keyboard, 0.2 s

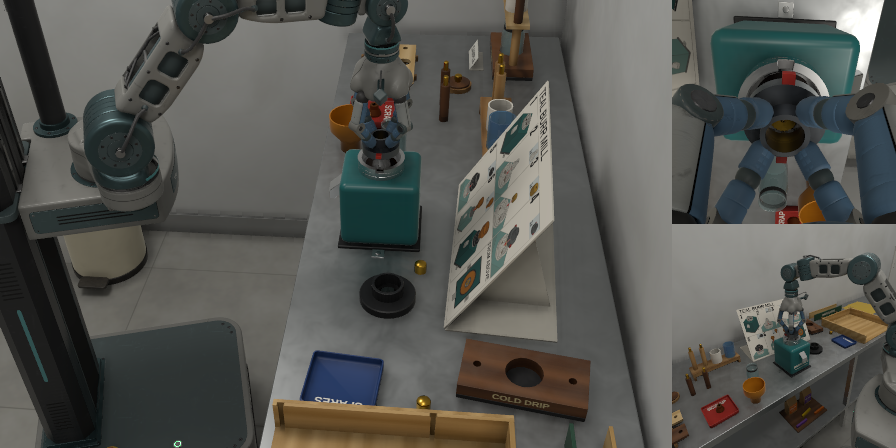R 57 832 1265, 0 100 0, -66 0 75, 31, tips 0 -24 156, 26 0 157, 0 25 157, -24 0 157. Base. Camera 1057, -2 64 77, 100 3 0

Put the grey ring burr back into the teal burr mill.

> f4 q2 x15
